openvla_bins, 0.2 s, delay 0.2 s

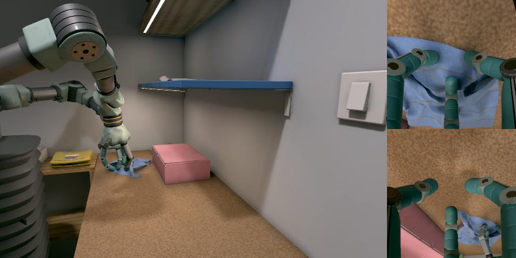R -252 126 837, 6 94 32, -82 -14 55, 39, tips 0 -28 147, 24 14 146, -24 14 146. L -360 171 1109, 1 98 17, -97 5 -25, 35, tips 0 26 147, 22 -13 146, -22 -13 146. Base. Camera 385, 1 -99 -17

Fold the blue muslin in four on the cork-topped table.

128 128 128 128 128 128 70 128 128 128 128 128 128 128 128 128 128 130 128 128 128 128 66 128 128 128 128 128 128 128 128 128 128 128 128
